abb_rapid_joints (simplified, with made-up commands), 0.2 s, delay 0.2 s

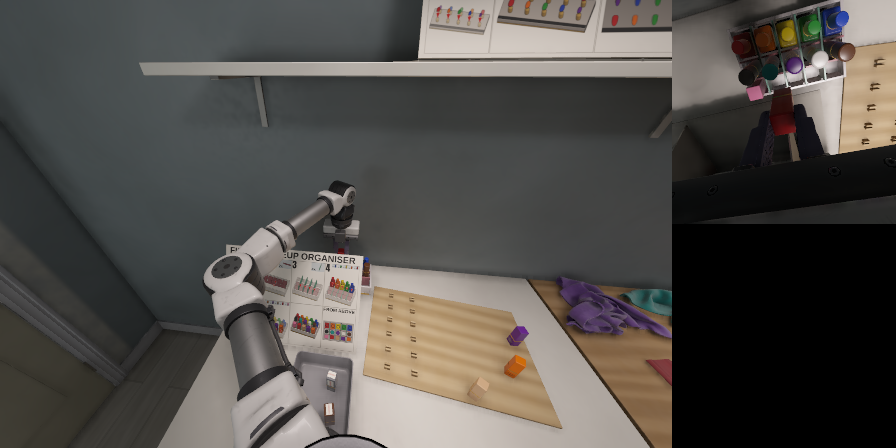R joints -44 89 84 79 92 96 -33, 836 50 191, 0 -1 -100, -3 -100 1, 22. Torso joints 683. Base. Camera 258 9 712, 82 8 -57, 10 -99 0
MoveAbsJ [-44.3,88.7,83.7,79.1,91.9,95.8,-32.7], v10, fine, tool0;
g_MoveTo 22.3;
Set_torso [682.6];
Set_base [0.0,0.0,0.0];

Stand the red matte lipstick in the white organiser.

MoveAbsJ [-44.8,88.9,84.0,78.5,92.1,95.9,-32.1], v20, fine, tool0;
g_MoveTo 0.3;
Set_base [0.0,-0.2,0.0];
